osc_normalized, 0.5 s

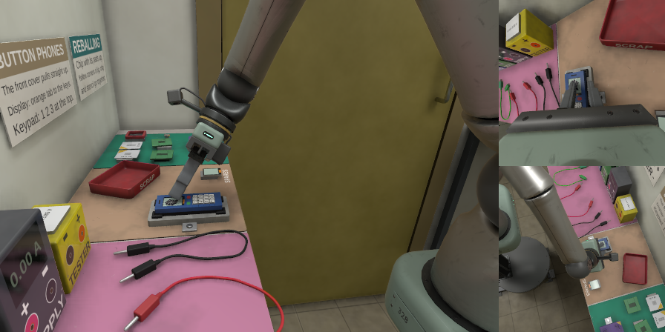R 454 -246 34, 52 36 -78, 0 -91 -42, 22. Camera 416 246 302, -16 -90 -41, -99 16 3

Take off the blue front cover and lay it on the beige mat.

[0.002, -0.018, 0.001, 0.005, 0.006, -0.001, 0.89]
